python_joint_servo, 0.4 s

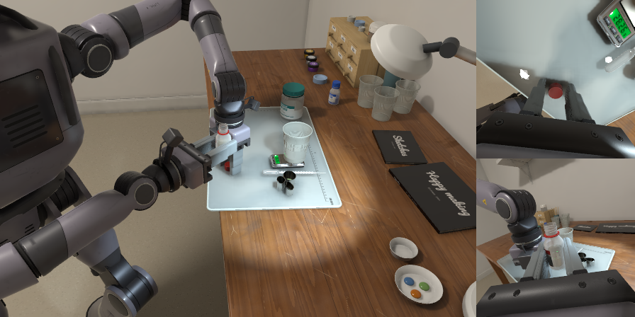R joints 54 -14 -81 74 -148 5 21, 358 332 149, 14 99 1, 99 -14 -1, 29. L joints -4 101 -17 124 -93 67 111, 301 415 16, -1 0 -100, 98 -22 0, 36. Torso joints 272. Camera 791 -167 606, -50 63 -60, 78 62 0
right.servo_j([0.951, -0.251, -1.421, 1.292, -2.590, 0.093, 0.368])
right.gripper.move(0.029)
left.servo_j([-0.070, 1.761, -0.302, 2.170, -1.617, 1.161, 1.935])
left.gripper.move(0.036)
torso.move(0.272)

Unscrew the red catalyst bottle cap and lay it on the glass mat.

right.gripper.move(0.001)
left.servo_j([0.058, 1.884, -0.329, 2.195, -1.457, 1.180, 1.797])
